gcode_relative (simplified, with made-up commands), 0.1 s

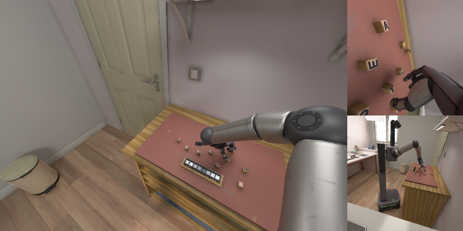R 466 -271 916, -37 -40 -84, 74 -68 0, 31, tips 13 9 104, 13 69 105, 5 37 62, -8 34 55. Base. Head 0 40. Camera 136 -1 1443, 76 0 -64, 0 -100 0

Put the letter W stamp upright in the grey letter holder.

G91 G1 X14.2 Y-2.9 Z3.0 A3.1 B-3.7 C-6.3 S31.1
